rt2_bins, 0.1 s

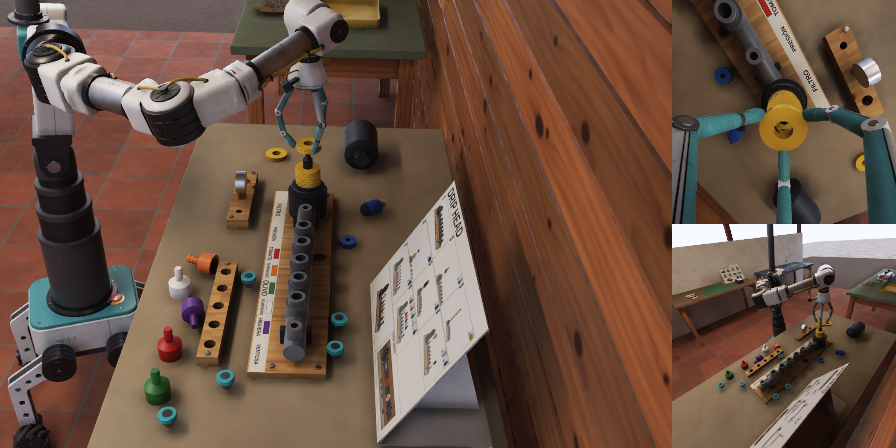R 566 -371 198, 0 0 -100, -17 99 0, 52, tips 0 -32 199, 26 16 199, -30 17 199. Base. Camera 132 -1836 1024, 27 78 -56, 95 -31 2

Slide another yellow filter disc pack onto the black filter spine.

0 127 128 124 129 127 128 201 128 128 128 128 128 128 128 128 128 128 128 128
